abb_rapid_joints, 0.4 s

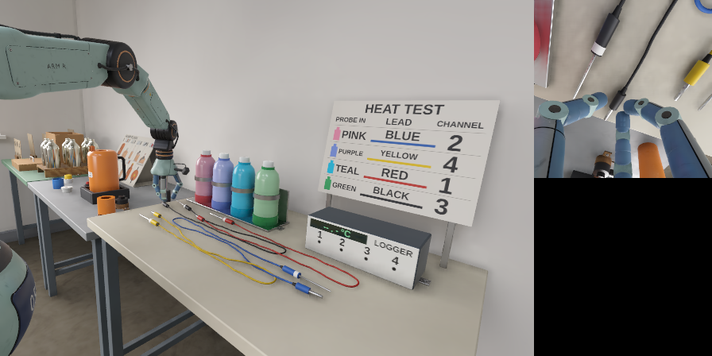R joints -45 66 53 -4 53 -135, 459 492 43, 2 6 -100, -100 -4 -2, 17, tips 0 -30 146, 8 5 146, -8 5 146. Torso joints 282. Base. Camera 97 -516 345, 63 75 -20, 77 -64 6
MoveAbsJ [-44.6,65.7,52.7,-4.2,53.1,-135.5], vmax, fine, tool0;
g_MoveTo 16.7;
Set_thumb [0.0,-29.9,146.4];
Set_index [8.2,4.6,146.2];
Set_middle [-8.5,4.7,146.4];
Set_torso [282.1];
Set_base [0.0,0.0,0.0];

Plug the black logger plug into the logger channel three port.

MoveAbsJ [-44.7,66.0,52.7,-4.2,52.8,-135.3], vmax, fine, tool0;
g_MoveTo 19.6;
Set_thumb [0.0,-33.5,146.2];
Set_index [8.4,4.6,146.2];
Set_middle [-8.8,4.7,146.4];
